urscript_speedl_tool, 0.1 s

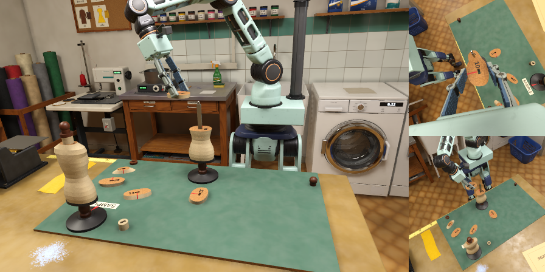R -98 188 939, 42 89 -19, -42 0 -91, 57. Base. Camera 517, -2 36 93, 100 5 0

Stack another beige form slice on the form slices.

speedl(in_tool([0.187, -0.007, 0.102, 0.27, 0.02, -0.52]), a=5)
rq_move(168)
set_base([0.000, 0.000, 0.00])
